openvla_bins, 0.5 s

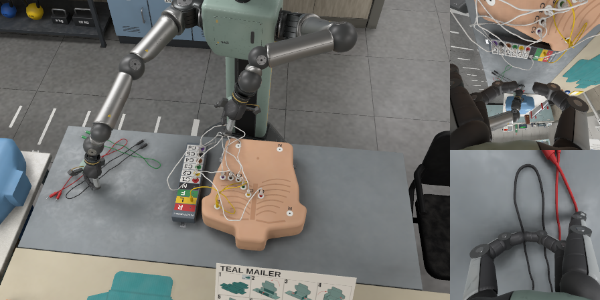R -558 144 1855, -27 69 67, -66 -64 40, 0, tips 0 -10 129, 23 85 143, 0 4 131, -23 98 133. L -9 -78 1619, -38 63 67, 6 74 -67, 22, tips 0 21 129, 23 -103 129, 0 -19 131, -23 -102 129. Base. Camera 1571, -2 -59 -81

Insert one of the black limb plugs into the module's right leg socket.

129 104 100 128 128 128 0 128 125 130 128 127 129 128 133 133 128 124 130 128 128 128 128 128 128 46 128 128 128 128 128 128 128 128 128 128 128 128 128 128 128
